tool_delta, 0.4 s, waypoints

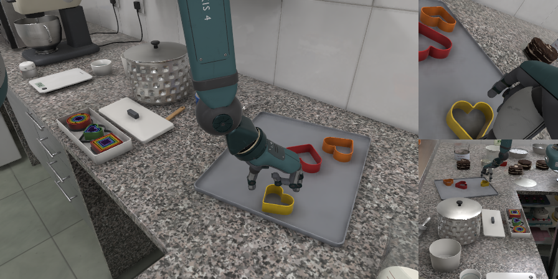R 125 435 467, 1 98 17, 100 1 -8, 52, tips 15 1 124, 15 92 125, 6 43 74. Base. Camera 498, -2 56 83, 100 3 0

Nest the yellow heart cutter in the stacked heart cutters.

R491512508500500500501t500500500i500500500m500500499
